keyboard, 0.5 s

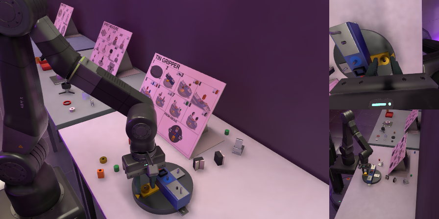R -56 563 500, 0 100 0, -91 0 -42, 33. Base. Camera 613, 0 51 86, 100 0 0

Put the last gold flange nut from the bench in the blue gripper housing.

> a52 r22 w21 k2 q11 l11
